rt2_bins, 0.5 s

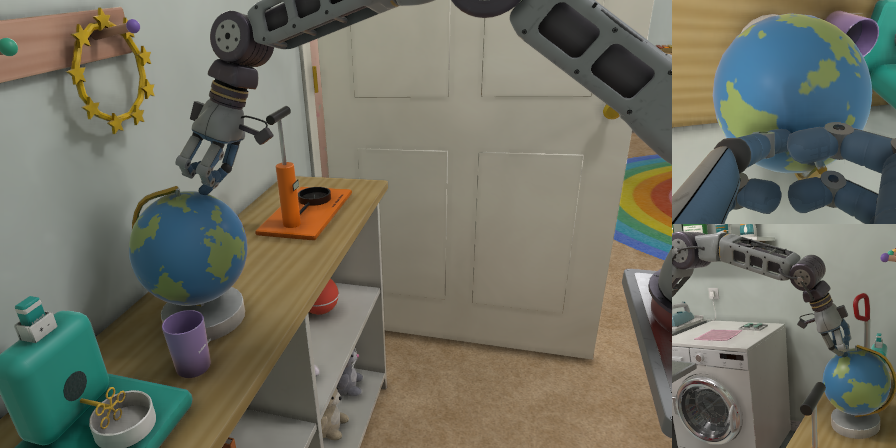R 1068 32 252, 33 22 -92, -8 98 21, 0, tips 0 0 147, 18 11 108, -18 11 108, -18 -11 108. Camera 563 745 562, 32 -85 -43, -94 -32 -7

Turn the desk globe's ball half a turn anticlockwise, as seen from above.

0 145 122 128 143 130 128 255 128 129 128 128 128 128 128 128 128 128 128 128
